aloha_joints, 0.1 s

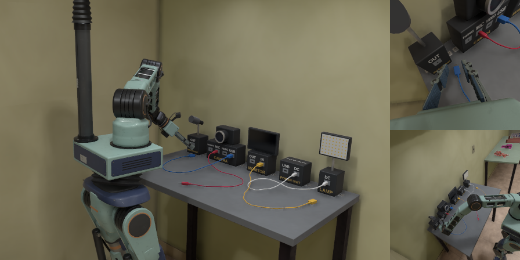R joints -44 71 10 67 100 -52 -57, 628 395 70, 70 -24 -67, -32 -95 0, 40. Torso joints 436. Base. Camera -739 -1266 687, 63 74 -24, 77 -64 3
[-0.760, 1.248, 0.170, 1.167, 1.749, -0.903, -0.995, 0.29, 0.436, 0.000, 0.000, 0.000]

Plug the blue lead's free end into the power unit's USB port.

[-0.761, 1.255, 0.167, 1.167, 1.740, -0.894, -0.985, 0.29, 0.436, 0.000, 0.000, 0.000]
